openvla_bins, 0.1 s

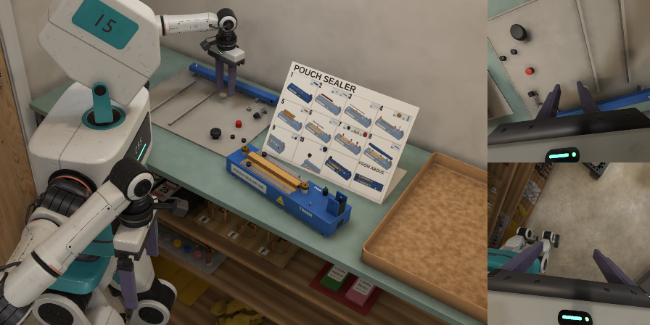R -205 228 1269, -3 77 63, -18 62 -77, 128. L -62 -250 2160, -3 78 62, -72 -45 53, 42. Base. Camera 1250, 3 -77 -63

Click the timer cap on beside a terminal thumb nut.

128 128 128 128 128 128 255 125 122 142 128 128 128 83 128 128 128
